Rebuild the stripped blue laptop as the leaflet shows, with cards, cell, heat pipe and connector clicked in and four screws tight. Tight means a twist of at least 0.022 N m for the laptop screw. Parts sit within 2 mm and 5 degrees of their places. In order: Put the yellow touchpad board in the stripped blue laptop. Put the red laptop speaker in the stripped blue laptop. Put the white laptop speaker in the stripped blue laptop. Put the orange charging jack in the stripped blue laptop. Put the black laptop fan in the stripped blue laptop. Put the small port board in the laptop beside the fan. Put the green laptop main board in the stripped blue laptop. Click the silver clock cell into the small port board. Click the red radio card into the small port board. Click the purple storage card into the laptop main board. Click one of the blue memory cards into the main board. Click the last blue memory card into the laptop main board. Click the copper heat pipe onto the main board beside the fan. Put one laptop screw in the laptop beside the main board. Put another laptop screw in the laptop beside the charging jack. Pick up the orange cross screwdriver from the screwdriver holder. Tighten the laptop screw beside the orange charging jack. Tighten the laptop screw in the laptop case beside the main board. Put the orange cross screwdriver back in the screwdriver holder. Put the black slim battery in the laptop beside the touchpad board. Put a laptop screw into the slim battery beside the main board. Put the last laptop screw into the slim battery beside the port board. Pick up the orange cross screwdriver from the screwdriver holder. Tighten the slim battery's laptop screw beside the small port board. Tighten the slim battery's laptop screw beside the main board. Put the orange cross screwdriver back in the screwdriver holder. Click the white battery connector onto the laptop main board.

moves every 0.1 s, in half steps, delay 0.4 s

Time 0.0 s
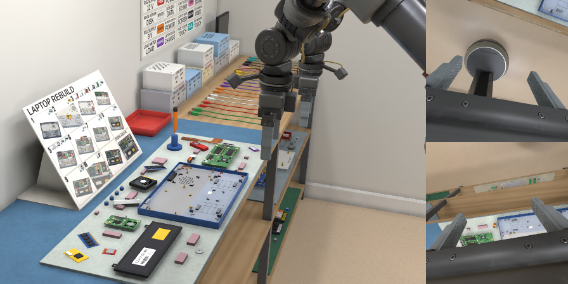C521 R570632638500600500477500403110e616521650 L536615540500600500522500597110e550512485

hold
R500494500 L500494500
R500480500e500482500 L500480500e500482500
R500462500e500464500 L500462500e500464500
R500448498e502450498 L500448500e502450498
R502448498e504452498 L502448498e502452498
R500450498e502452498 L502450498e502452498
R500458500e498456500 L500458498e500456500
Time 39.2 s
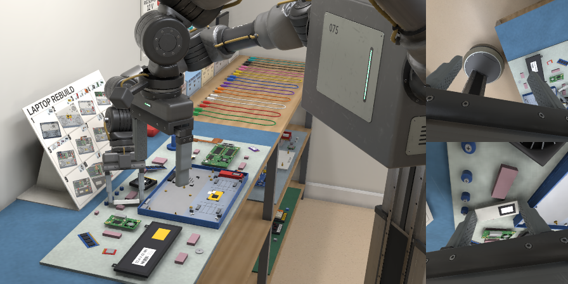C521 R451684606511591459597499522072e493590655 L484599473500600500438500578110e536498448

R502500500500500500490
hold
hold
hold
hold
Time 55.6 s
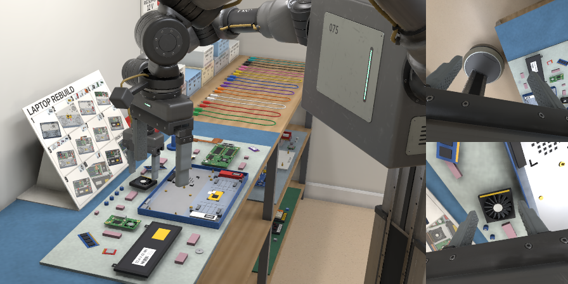C521 R459679635501600500587499451067e498575666 L484599472500600500438500578110e536498448

hold
R502502500
R502506500
R502510500
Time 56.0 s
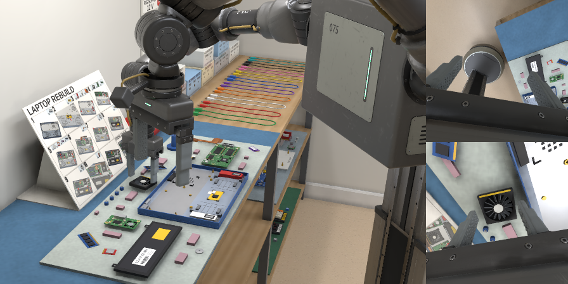C521 R459681635500600500587500451067e498576666 L484599473500600500438500578110e536498448

R502514498502500500500
R504514498
R502510500
hold
hold
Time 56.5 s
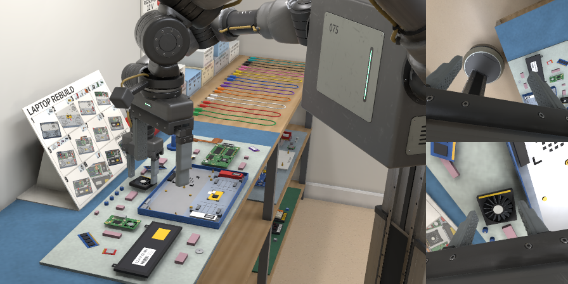C521 R459682635500600500587500451067e497576665 L484599473500600500438500578110e536498448

R502500498
R500500498500502502460
R500500498500502502460
R500500500500500500460
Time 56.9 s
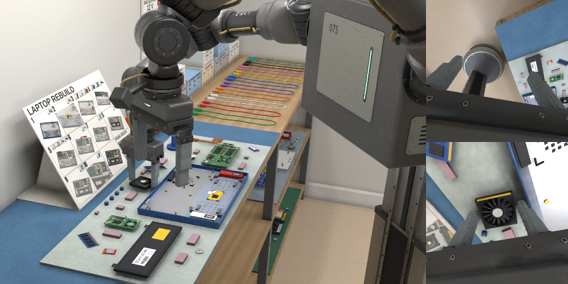C521 R459684635500600501587500451067e497577665 L484599473500600500438500578110e536498448

R500498500500500500490
R500498500500500500490
R500500500500500500490
hold
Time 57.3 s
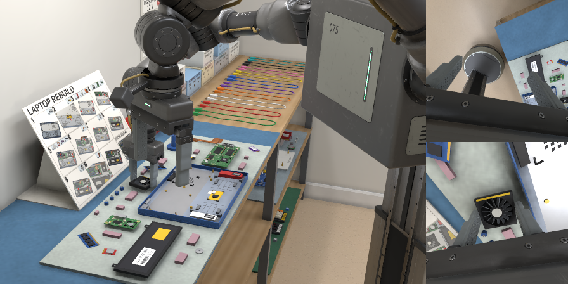C521 R459684635499600501587501450057e497577665 L484599473500600500438500578110e536498448

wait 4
R500484500
R502470500500496500500
R510454503500482500500
R524452506500464500500
R537464511500438500500
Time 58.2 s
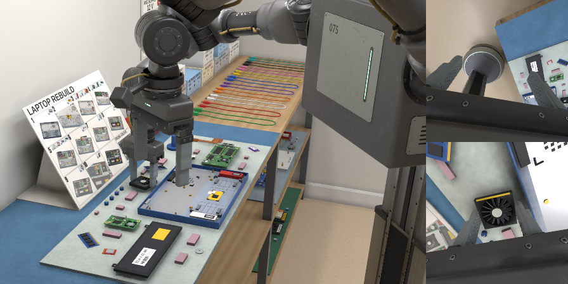C521 R459684635500600501587500450057e497577665 L484599473500600500438500578110e536498448

R551484514500416498500
R559496519500400498500
R561500519500396500500
R563502519500394500500e538484531
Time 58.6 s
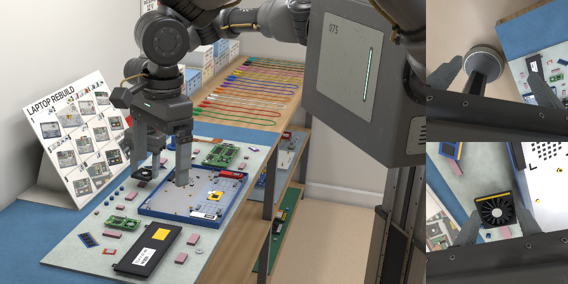C521 R461676635499600501592501461057e500573668 L484599473500600500438500578110e536498448

R565500519500392500500e536484527
R563500517500394500500e538486527
R559504517500400500500e536488525
R549514514500416498500
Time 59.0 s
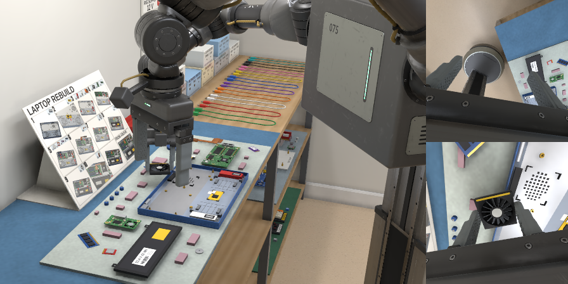C521 R472674639500600500597500524057e507570675 L484599473500600500438500578110e536498448

R535522511500438500500
R522526506500464500500
R510520503500484500500
R502510500
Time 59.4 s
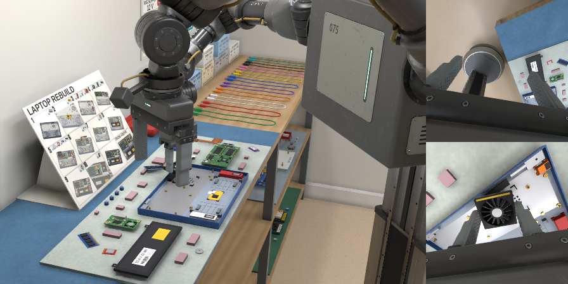C521 R484675642499600500556500583057e514567680 L484599473500600500438500578110e536498448

R500504500500498500500
R500500500
hold
hold
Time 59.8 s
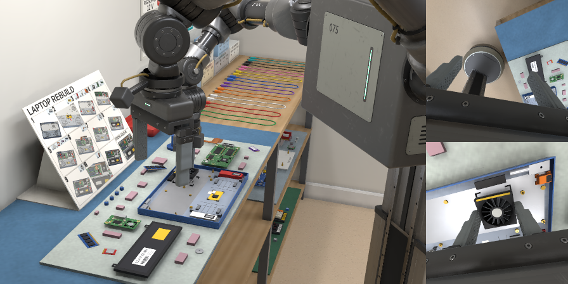C521 R489679644499600500529500596057e516568681 L484599473500600500438500578110e536498448

R500502498
R498506498
R498512498
R500514500
R500512500
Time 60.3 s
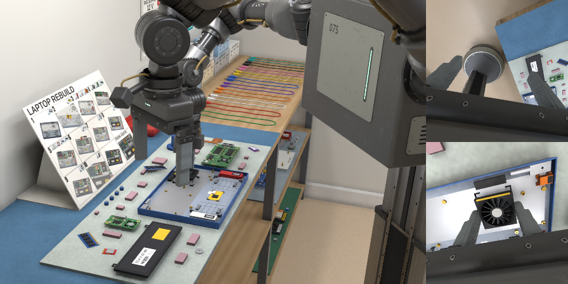C521 R489680644500600500529500596057e516568681 L484599473500600500438500578110e536498448

R500510500
R500506500
R500504500
hold
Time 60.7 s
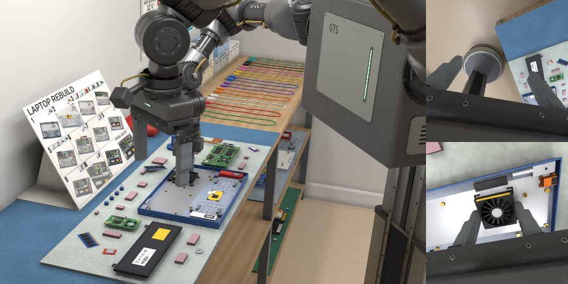C521 R489682644500600500529500596057e515569680 L484599473500600500438500578110e536498448

hold
hold
R500500500500500500514
R500500500500500500506
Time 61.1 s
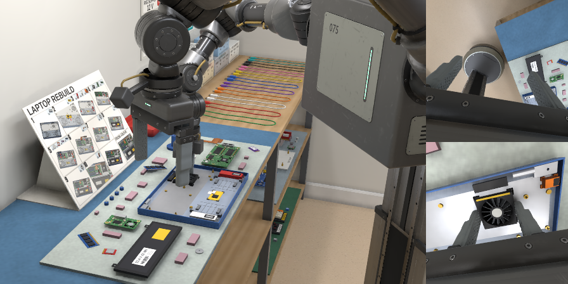C521 R489683644500600500529500596057e514570680 L484599473500600500438500578110e536498448

hold
hold
hold
hold
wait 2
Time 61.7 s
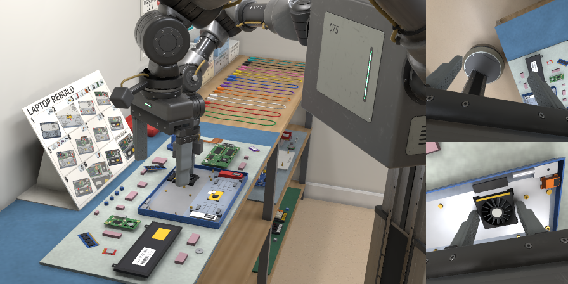C521 R489683644500600500528500596063e514570680 L484599473500600500438500578110e536498448

R500494500
R500488500
R500478500
R500468498
R495462490500508500500
R488462479500518500477
R470474453500536500500
R454490428500552500500
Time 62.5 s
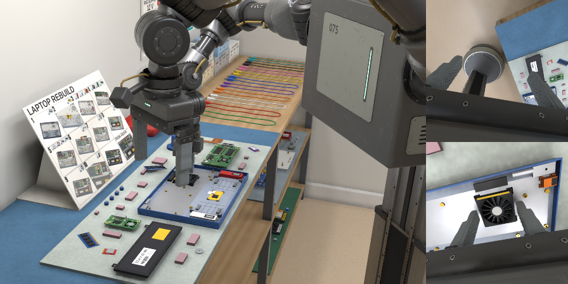C521 R489681644500600500528500596063e515569680 L484599473500600500438500578110e536498448

R437500407500568500500
R430500396500578500500
R429500392500582500500e413524415
R431498390500584500500e415518407
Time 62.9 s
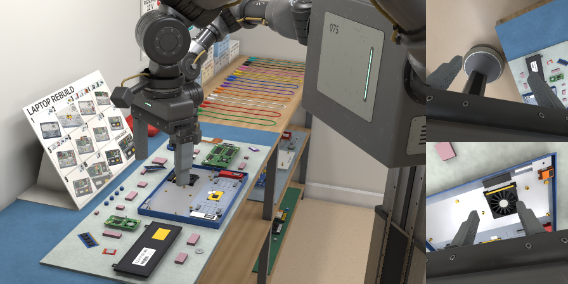C521 R486674640499600500540500592062e514568680 L484599473500600500438500578110e536498448

R429498390500584500500
R431500392500582500500
R430502394498582500500
R434504400500578500500
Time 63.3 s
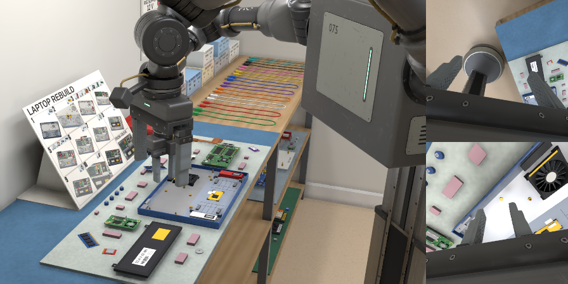C521 R473674620499600500580500561040e497573666 L484599473500600500438500578110e536498448

R447512417500564500500
R461522439500546500500
R479526466500528502500
R489520485
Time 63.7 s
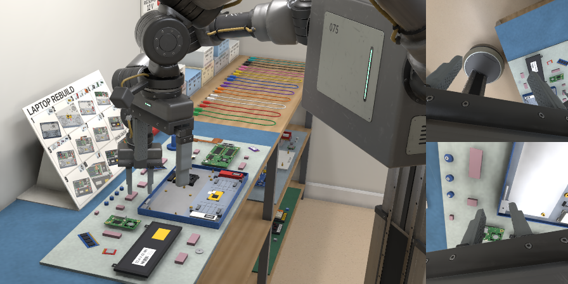C521 R459674598500600500600500508040e483577646 L484599473500600500438500578110e536498448

R498512498
R500504500500500500500
hold
hold
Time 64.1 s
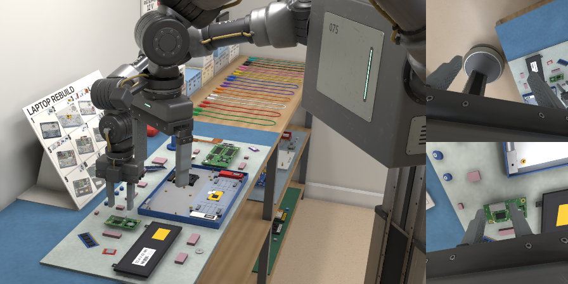C521 R450678585500600500596500473040e478582632 L484599472500600500438500578110e536498448

hold
hold
hold
R502504500
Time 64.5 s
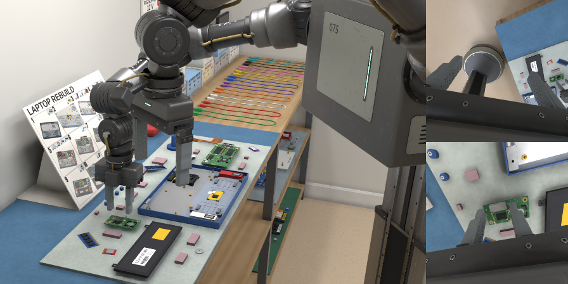C521 R450680585500600500596500471040e478583631 L484599473500600500438500578110e536498448

R502508500
R502514500
R502518500
R502516500
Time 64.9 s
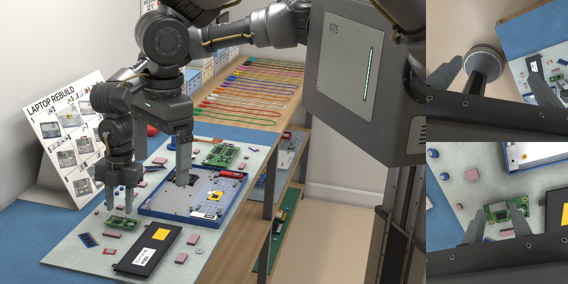C521 R450680585500600500596500471040e478583631 L484599473500600500438500578110e536498448

R502510500
hold
R502502500
R500500500500500500460
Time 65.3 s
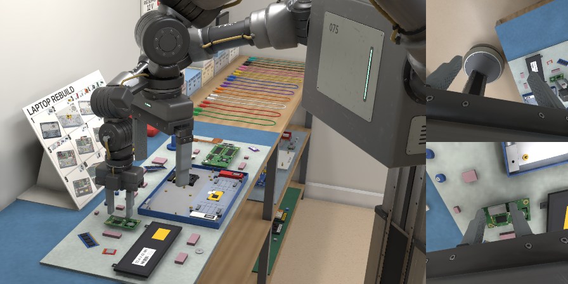C521 R450683585500600500596500471040e478585630 L484599472500600500438500578110e536498448

hold
hold
hold
hold
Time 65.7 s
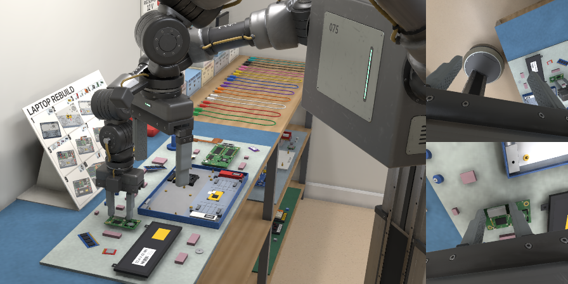C521 R450684585500600500596500471040e478586630 L484599473500600500438500578110e536498448

hold
R502486500
R504470504e497476514
R510456519
R523452538
R539466565
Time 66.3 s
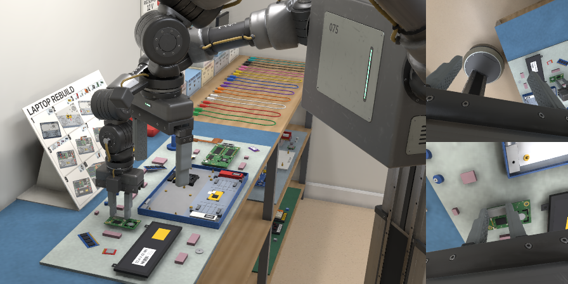C521 R450684585500600500596500471029e478586630 L484599473500600500438500578110e536498448

R553486589
R562500605
R565500612
R567500612
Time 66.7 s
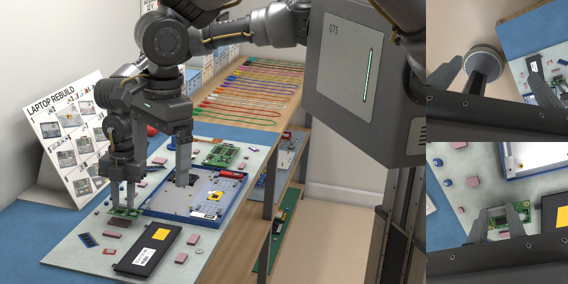C521 R452676588500600500596500471029e479581636 L484599472500600500438500578110e536498448

R567500610
R565500612
R567500614
R567500612
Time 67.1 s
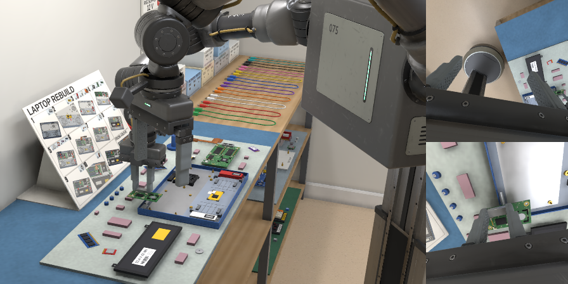C521 R464674608500600500596500471029e489578655 L484599473500600500438500578110e536498448

R565500610
R565500610
R565500608
R557508593
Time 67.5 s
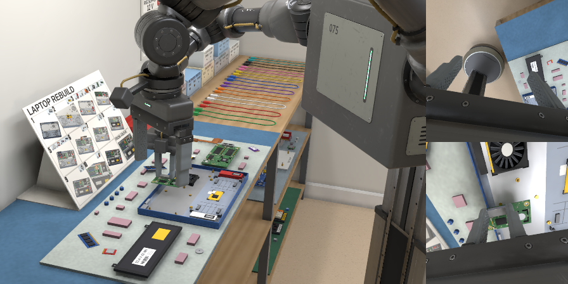C521 R477675630500600500596500471029e505573673 L484599472500600500438500578110e536498448

R544516576
R528522548
R514518525
R505510506
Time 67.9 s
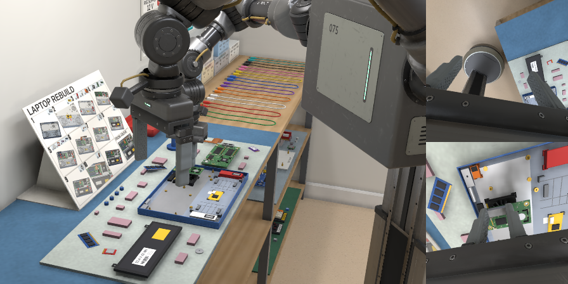C521 R490675652500600500596500471029e523565685 L484599473500600500438500578110e536498448

hold
R500500500
hold
hold
